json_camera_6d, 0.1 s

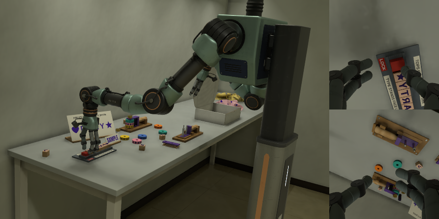R 159 -99 1956, -37 79 49, -16 46 -87, 38, tips 0 -28 146, 12 27 147, -12 27 147. L -324 166 1530, -8 97 22, -67 -22 71, 47, tips 0 37 148, 12 -27 146, -12 -27 147. Base. Camera 1346, 8 -97 -22
{"right": {"position": [0.159, -0.099, 1.956], "rotation": [0.916, 0.399, 0.042, -0.160, 0.460, -0.873], "gripper": 0.038, "thumb": [0.000, -0.028, 0.146], "index": [0.012, 0.027, 0.147], "middle": [-0.012, 0.027, 0.147]}, "left": {"position": [-0.324, 0.166, 1.530], "rotation": [-0.737, 0.089, -0.670, -0.671, -0.221, 0.708], "gripper": 0.047, "thumb": [0.000, 0.037, 0.148], "index": [0.012, -0.027, 0.146], "middle": [-0.012, -0.027, 0.147]}, "base": [0.000, 0.000, 0.000]}

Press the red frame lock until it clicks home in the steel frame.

{"right": {"position": [0.160, -0.099, 1.955], "rotation": [0.916, 0.400, 0.042, -0.161, 0.461, -0.873], "gripper": 0.039, "thumb": [0.000, -0.028, 0.146], "index": [0.012, 0.027, 0.147], "middle": [-0.012, 0.027, 0.147]}, "left": {"position": [-0.319, 0.140, 1.522], "rotation": [-0.736, 0.088, -0.671, -0.671, -0.218, 0.708], "gripper": 0.058, "thumb": [0.000, 0.042, 0.145], "index": [0.012, -0.040, 0.146], "middle": [-0.012, -0.040, 0.146]}, "base": [0.000, 0.000, 0.000]}
